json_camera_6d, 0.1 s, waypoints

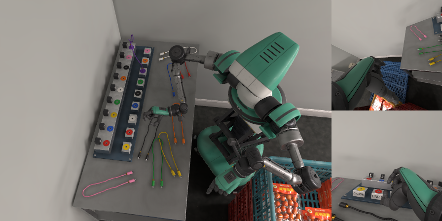R -106 69 1482, -68 68 29, -73 -57 -39, 11, tips 17 28 107, 17 66 108, 6 43 74, -10 40 66, -21 39 60. L 224 307 1090, 2 52 86, 86 -45 25, 72, tips 15 12 123, 16 -105 124, 6 -43 74, -10 -40 66, -22 -39 60. Base. Camera 1412, -2 -52 -86
{"right": {"position": [-0.106, 0.069, 1.482], "rotation": [0.098, 0.472, -0.876, -0.729, -0.565, -0.386], "gripper": 0.011, "thumb": [0.017, 0.028, 0.107], "index": [0.017, 0.066, 0.108], "middle": [0.006, 0.043, 0.074], "ring": [-0.010, 0.040, 0.066], "little": [-0.021, 0.039, 0.060]}, "left": {"position": [0.224, 0.307, 1.090], "rotation": [-0.511, -0.730, 0.454, 0.860, -0.447, 0.248], "gripper": 0.072, "thumb": [0.015, 0.012, 0.123], "index": [0.016, -0.105, 0.124], "middle": [0.006, -0.043, 0.074], "ring": [-0.010, -0.040, 0.066], "little": [-0.022, -0.039, 0.060]}, "base": [0.000, 0.000, 0.000]}

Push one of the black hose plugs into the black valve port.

{"right": {"position": [-0.106, 0.117, 1.465], "rotation": [-0.074, 0.441, -0.894, -0.882, -0.447, -0.148], "gripper": 0.012, "thumb": [0.017, 0.028, 0.106], "index": [0.017, 0.066, 0.108], "middle": [0.006, 0.044, 0.073], "ring": [-0.010, 0.040, 0.065], "little": [-0.021, 0.039, 0.060]}, "left": {"position": [0.224, 0.306, 1.090], "rotation": [-0.510, -0.730, 0.454, 0.860, -0.447, 0.248], "gripper": 0.071, "thumb": [0.015, 0.012, 0.123], "index": [0.016, -0.106, 0.124], "middle": [0.006, -0.043, 0.074], "ring": [-0.010, -0.040, 0.067], "little": [-0.021, -0.039, 0.060]}, "base": [0.000, 0.000, 0.000]}
